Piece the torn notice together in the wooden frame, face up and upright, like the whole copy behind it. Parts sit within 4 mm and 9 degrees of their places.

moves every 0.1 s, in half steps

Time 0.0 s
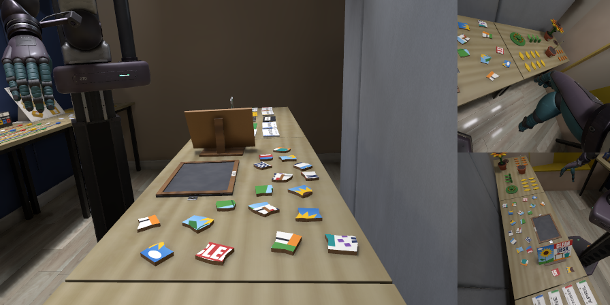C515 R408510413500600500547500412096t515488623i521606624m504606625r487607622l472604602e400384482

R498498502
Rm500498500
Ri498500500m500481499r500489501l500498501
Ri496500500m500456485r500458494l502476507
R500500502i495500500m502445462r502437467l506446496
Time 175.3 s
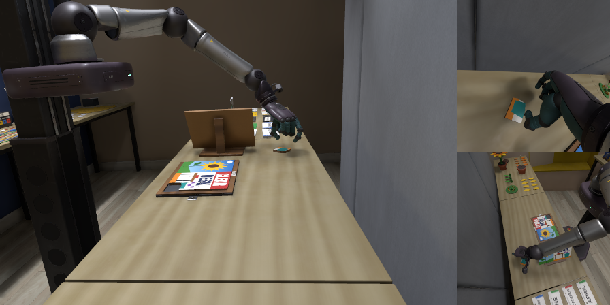C515 R546566520500600500570500429038t515511614i515584615m506544574r490540566l479539559e454461549

R481534541500518500500
R487520524500510500500
R492514510
R495506503500502500500
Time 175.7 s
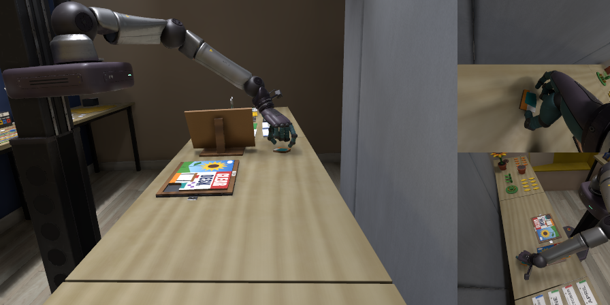C515 R544571525500600500564500423038t515511614i515584615m506544574r490540566l479539559e452468551

hold
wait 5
R498496498
R499496496
hold
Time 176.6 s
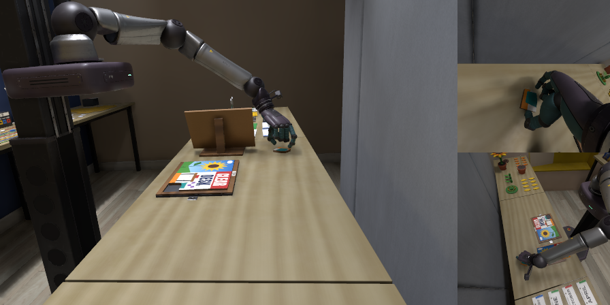C515 R544572525500600500564500423038t515511614i515584615m506544574r490540566l479539559e452468551

hold
hold
R497506495
R495514493
R495520493
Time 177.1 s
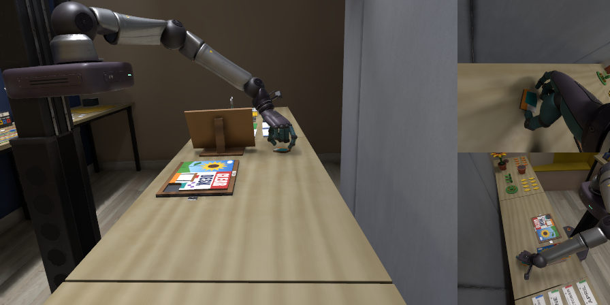C515 R544573525500600500564500423038t515511614i515584615m506544574r490540566l479539559e452469551

R497522497t500503496i501495493
R498518500t500505494
R498514500t501505494i501496494
Rt501504496i501496498
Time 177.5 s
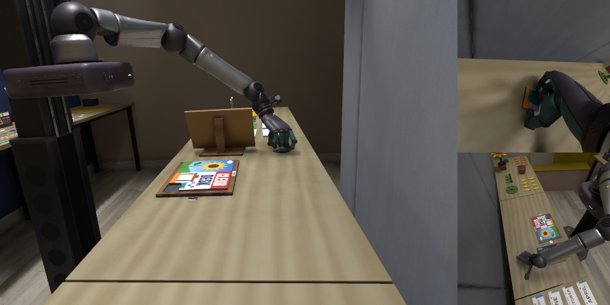C515 R543576525500600500564500423031t516515608i516578608m506544574r490540566l479539559e452472551

Rt501504498i501496499
Rt501505499i501495500
Rt500502500i500498500
Rt499504499i500495498m500500498r500500498l500500498
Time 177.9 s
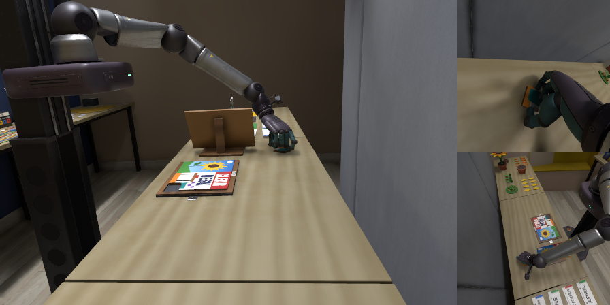C515 R543577524500600500564500423028t517517607i516577608m506544574r490540566l479539559e452472550

Rt500507498i501493497m500500497r500500497
R499492496i501493498m500500497l501500497
R502478492t500508498i501492498m500500497r500500497
R509466475500494498500m500500497r500500497l501501498
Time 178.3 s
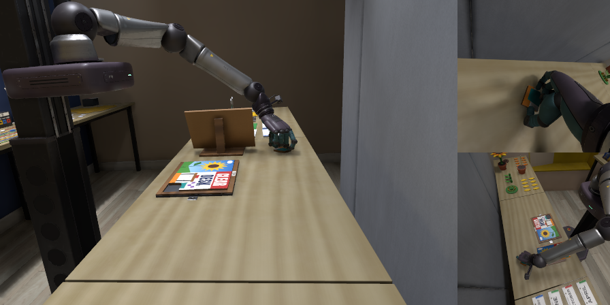C515 R544576524500600500564500423027t517518607i516577608m506544571r490540562l479539556e452471551

R523458450500484498500t499507498m500500497l500500498
R530464420500474500500m500500497r500500497l500500498
R530472400500466500500
R516484389500460500500m500500497r500501497l500501498
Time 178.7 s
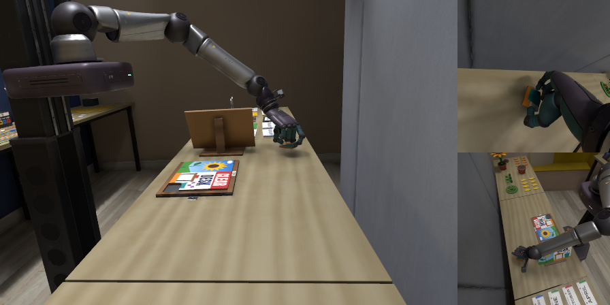C515 R548570513500600500573500432027t517518607i516577608m506544567r490540559l479540554e458463545

R496492389500454500500
R467496388500448500500m500500497l500501498
R438498388500438500500m500501498r499501499
R411498391500428498500e568396310
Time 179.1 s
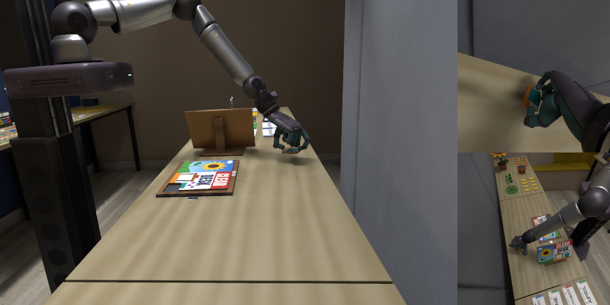C515 R545569494499600500590501456027t517518607i516577608m506544564r490541557l479541552e471447526

R390496396500418498500e552410290
R373498407502410498500m500501499r500501499l500501499
R363498415502406500500
R357498422502404500500e503476325
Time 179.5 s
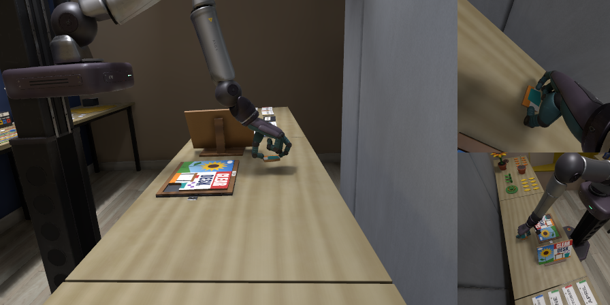C515 R525569476500600499600500505028t517518607i516577608m506545563r490542556l478542551e478434492

R353500425502404500500e496492358
R346502427503406503500e494506386
R344502427502410502500
R342502429502414502500
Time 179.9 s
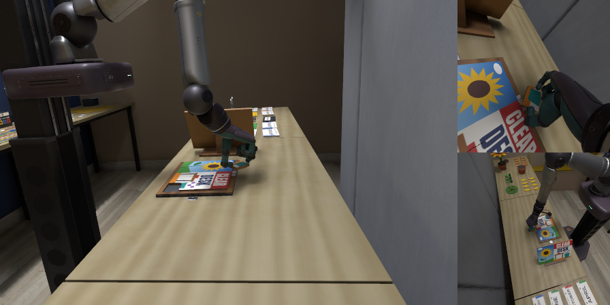C515 R501569465502600499582499557028t517518607i516577608m506546562r490542556l478542551e477433471

R342502429502418502500
R345504431499424504500
R351504435499432504500
R363506441499444504500
